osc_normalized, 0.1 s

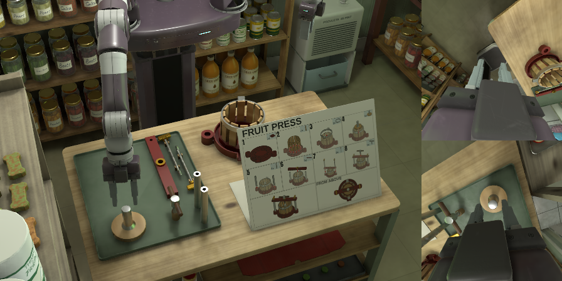R 652 -331 1008, 30 -7 -95, -24 -97 0, 44. L 251 395 1135, 0 0 -100, 73 -68 0, 36. Base. Camera 1646 -447 2173, -68 25 -69, 34 94 1

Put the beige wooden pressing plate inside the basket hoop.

[0.006, -0.006, -0.037, 0.000, 0.000, 0.000, 0.07, 0.000, 0.000, 0.000, 0.000, 0.000, 0.000, 0.24, 0.000, 0.000, 0.000]
